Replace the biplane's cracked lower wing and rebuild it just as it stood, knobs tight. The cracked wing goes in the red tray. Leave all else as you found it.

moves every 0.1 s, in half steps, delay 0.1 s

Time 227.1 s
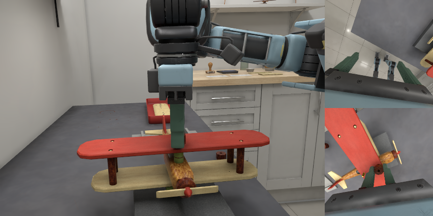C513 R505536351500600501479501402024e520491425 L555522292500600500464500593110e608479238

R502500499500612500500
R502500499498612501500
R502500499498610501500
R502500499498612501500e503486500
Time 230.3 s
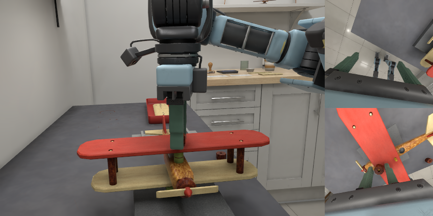C513 R506536351499600500508500600033e522483425 L555522292500600500464500593110e608479238

R500500500501388502500
R500500500502390499500
R500500500502388499500
R500500500500388500500e497508497
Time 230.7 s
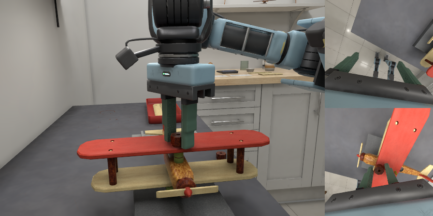C513 R506536351499600500431499572033e521485425 L555522292500600500464500593110e608479238

R502500499500390500500
R500500500500390500500
R500500500502388499500
R500500500502390499500e499508498
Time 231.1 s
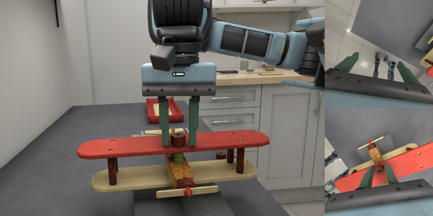C513 R506536351499600500400499496033e521488425 L555522292500600500464500593110e608479238

R502500499500388500500
R500500500500388500500
R500500500500388500500
R500500500500388500500e499506498
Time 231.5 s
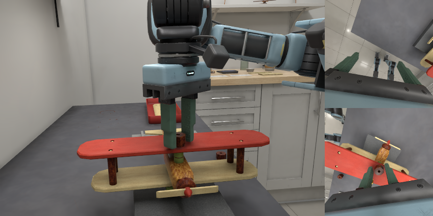C513 R506536351500600500437500423033e520490425 L555522292500600500464500593110e608479238

R500502500502390499500
R500500500502390499500
R500500500500390500500e500504503
R500500500500388500500
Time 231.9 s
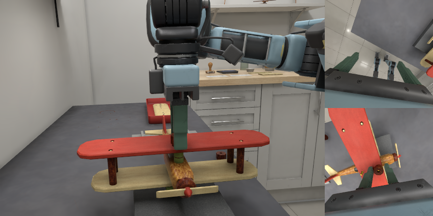C513 R506536351500600501516501401033e520492425 L555522292500600500464500593110e608479238

R500500500501390502500
R500502500500390500500
R500500500500396500500
R500500500500436500500
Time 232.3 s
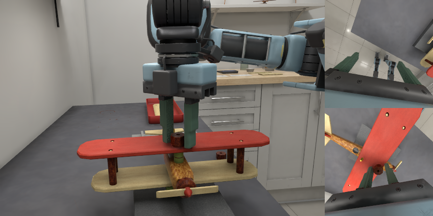C513 R506536351500600500584500446033e520494425 L555522292500600500464500593110e608479238

R500500500500478500500
hold
hold
R500500500500500500467
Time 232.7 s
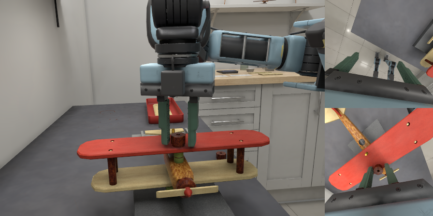C513 R506536351500600500596500473033e519494425 L555522292500600500464500593110e608479238

hold
hold
hold
R503500500500508500500
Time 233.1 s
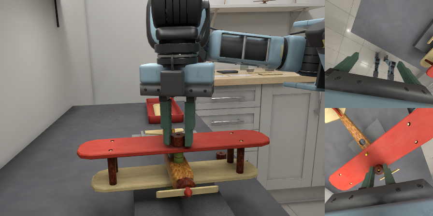C513 R505536351500600500596501473025e519494425 L555522292500600500464500593110e608479238

R503500500500548500500e500490500
R503500500500590500500
R502500499500610500500
R502500499500614500500
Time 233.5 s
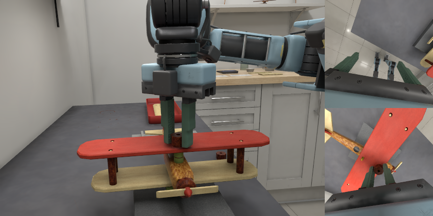C513 R505536351500600500575501433025e520493425 L555522292501600500464500593110e608479238

R503500500500614500500e502490499
R503500500500612500500
R502500499500612500500
R502500499500614500500
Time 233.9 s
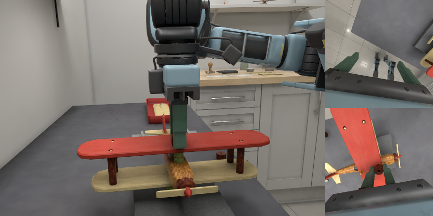C513 R505536351500600501499501400025e520492425 L555522292500600500464500593110e608479238

R502500499498614501500e503486503
R502500499498614501500
R502500499498614501500
R502500499498614501500
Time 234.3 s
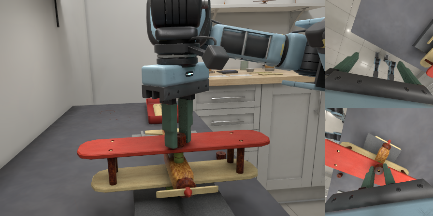C513 R505537351500600501423500436025e520490425 L555522292500600500464500593110e608479238

R502500499498614501500e503486500
R502500499498612501500
R502500499498612501500
R502500499498612501500
